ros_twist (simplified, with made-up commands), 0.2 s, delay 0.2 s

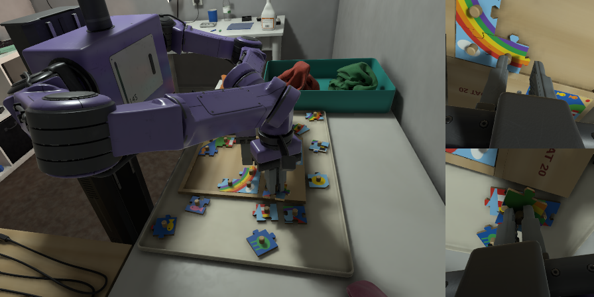R 509 -145 80, 1 -1 -100, 83 55 0, 11. L 418 -30 65, 0 0 -100, -21 98 0, 30. Base. Camera 575 -615 534, -29 76 -58, 95 29 -10

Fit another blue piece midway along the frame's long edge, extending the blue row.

right_twist: {linear: {x: -0.200, y: 0.201, z: -0.008}, angular: {x: 0.02, y: 0.00, z: 0.12}}
right_gripper: {position: 0.007}
left_twist: {linear: {x: 0.101, y: 0.212, z: 0.004}, angular: {x: 0.00, y: 0.00, z: 0.00}}
left_gripper: {position: 0.030}
cmd_vel: {linear: {x: 0.000, y: 0.000}, angular: {z: 0.00}}
